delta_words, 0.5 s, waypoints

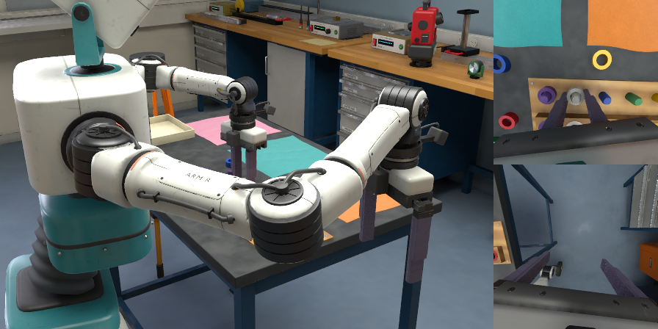R 232 513 829, 0 100 0, 35 0 -94, 128. L -18 634 1372, 0 100 0, 67 0 -74, 40. Base. Camera 628, -1 39 92, 100 2 0

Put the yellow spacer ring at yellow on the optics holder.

R right 0 L up 5 open 12 B500500500
